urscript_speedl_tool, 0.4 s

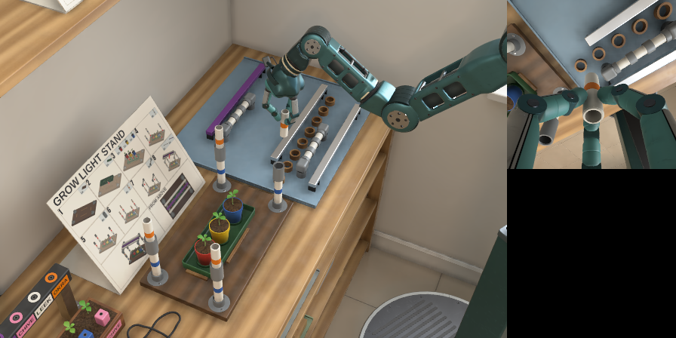R 77 1105 1287, 1 100 1, 100 -1 -1, 15, tips 0 -14 152, 14 8 152, -15 8 153. Base. Camera 1327, 0 71 70, 100 0 0

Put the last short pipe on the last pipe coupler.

speedl(in_tool([-0.203, -0.035, -0.065, -0.02, 0.02, -0.48]), a=5)
rq_move(255)
set_thumb([0.000, 0.000, 0.000])
set_index([0.000, 0.000, 0.000])
set_middle([0.000, 0.000, 0.000])
set_base([0.000, 0.000, 0.000])
